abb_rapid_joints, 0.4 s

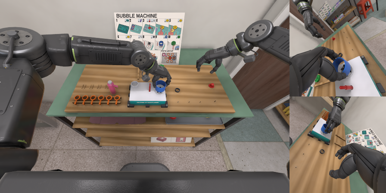R joints 96 63 -96 87 121 -65 -52, 538 -287 160, 0 0 -100, 36 93 0, 44, tips 12 11 104, 20 68 105, 6 68 106, -8 34 55, -18 33 50. L joints 98 20 -106 96 97 -38 -1, 487 -75 113, 0 0 -100, -26 97 0, 44, tips 13 -13 105, 20 -69 105, 5 -69 105, -8 -36 47, -18 -35 43. Torso joints 683. Base. Head 0 54. Camera 127 -2 523, 58 0 -82, 0 -100 0
T_ROB_R: MoveAbsJ [96.0,63.4,-95.6,87.3,120.8,-64.5,-51.6], vmax, fine, tool0;
T_ROB_R: g_MoveTo 43.9;
T_ROB_R: Set_thumb [12.3,11.3,104.0];
T_ROB_R: Set_index [20.3,67.8,105.2];
T_ROB_R: Set_middle [5.8,68.0,105.6];
T_ROB_R: Set_ring [-8.1,33.6,55.0];
T_ROB_R: Set_little [-18.2,33.0,49.6];
T_ROB_L: MoveAbsJ [98.4,19.9,-106.4,96.1,97.2,-38.4,-1.3], vmax, fine, tool0;
T_ROB_L: g_MoveTo 43.7;
T_ROB_L: Set_thumb [13.1,-12.9,104.6];
T_ROB_L: Set_index [19.9,-69.0,105.2];
T_ROB_L: Set_middle [4.8,-69.5,105.2];
T_ROB_L: Set_ring [-8.3,-35.8,47.5];
T_ROB_L: Set_little [-18.3,-34.8,42.8];
Set_torso [683.4];
Set_base [0.0,0.0,0.0];
Set_head [0.1,54.5];

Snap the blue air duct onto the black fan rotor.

T_ROB_R: g_MoveTo 43.7;
T_ROB_R: Set_thumb [12.2,11.4,104.0];
T_ROB_R: Set_index [19.9,67.4,105.5];
T_ROB_R: Set_ring [-8.1,33.8,54.4];
T_ROB_R: Set_little [-17.9,33.0,49.0];
T_ROB_L: MoveAbsJ [97.9,20.4,-106.6,96.5,97.4,-38.4,-1.5], vmax, fine, tool0;
T_ROB_L: g_MoveTo 28.8;
T_ROB_L: Set_thumb [16.9,-53.3,88.5];
T_ROB_L: Set_index [17.9,-46.3,100.2];
T_ROB_L: Set_middle [4.6,-46.8,98.1];
T_ROB_L: Set_ring [-8.3,-35.5,47.7];
T_ROB_L: Set_little [-18.0,-34.8,42.7];
Set_base [0.2,0.0,0.0];
